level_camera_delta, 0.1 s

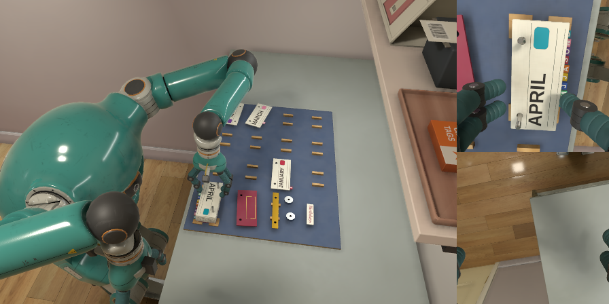R -163 681 321, 0 100 0, 27 0 96, 126, tips 0 -75 146, 12 74 147, -12 74 147. L -52 863 719, 1 100 -4, -99 1 14, 51, tips 0 34 146, 12 -33 147, -12 -34 147. Base. Camera 1754, 0 70 71, 100 0 0

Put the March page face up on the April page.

R500500500 L518484545500485500508t500504500i500496500m500496500 B500500500
